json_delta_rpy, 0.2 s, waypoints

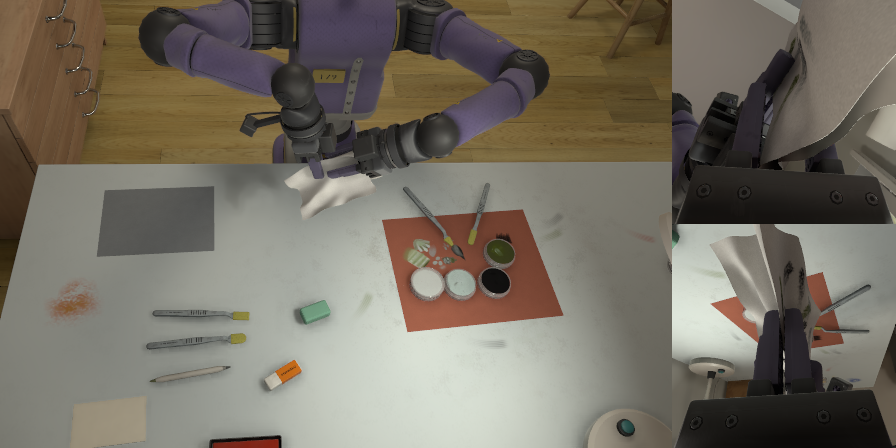R 370 -65 187, 10 26 -96, -98 20 -5, 2. L 376 -40 208, -14 -83 -55, 94 7 -35, 24. Camera 983 -156 958, -54 12 -83, 8 99 9

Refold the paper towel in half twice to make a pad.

{"right": {"position": {"x": 0.0, "y": -0.1, "z": -0.1}, "rotation": {"roll": -0.2, "pitch": 0.1, "yaw": 0.0}, "grip": 0.00}, "left": {"position": {"x": 0.7, "y": -1.5, "z": 2.7}, "rotation": {"roll": 0.1, "pitch": 5.9, "yaw": 3.6}, "grip": 0.17}}
